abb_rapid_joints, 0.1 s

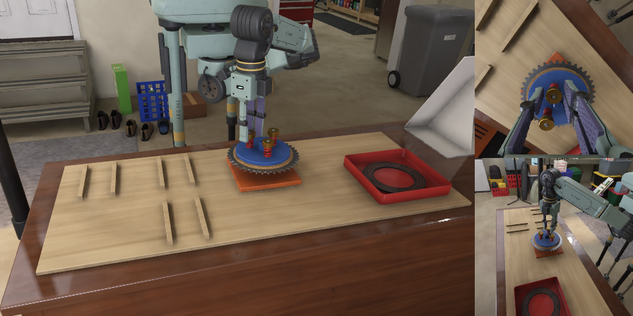R joints -45 118 74 83 63 108 91, 726 -26 119, 0 0 -100, -68 74 0, 35. Torso joints 603. Base. Camera 1520 -257 520, -84 21 -50, 24 97 1
MoveAbsJ [-44.9,118.0,73.5,83.1,62.8,107.9,90.9], vmax, fine, tool0;
g_MoveTo 34.6;
Set_torso [603.2];
Set_base [0.0,0.0,0.0];

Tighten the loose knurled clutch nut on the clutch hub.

MoveAbsJ [-45.7,119.8,75.2,83.0,60.8,106.0,62.8], vmax, fine, tool0;
Set_base [-0.1,-0.2,0.0];
